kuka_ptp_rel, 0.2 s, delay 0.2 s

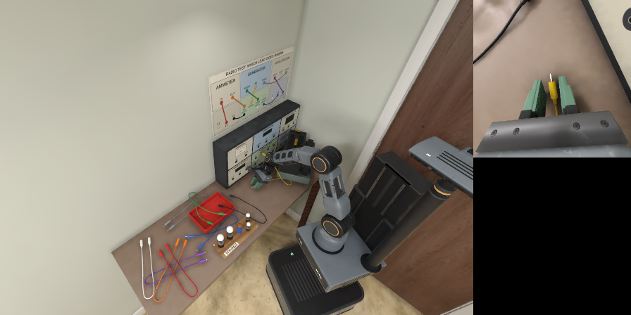R joints 69 23 110 -139 -48 -105, 305 -389 22, 50 6 -86, 13 -99 1, 25. Torso joints 365. Base. Camera 688 397 1039, -23 -69 -68, -95 31 1

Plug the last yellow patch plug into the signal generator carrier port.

PTP_REL {A1 0.03, A2 -0.56, A3 -0.11, A4 -0.37, A5 -0.50, A6 0.54}
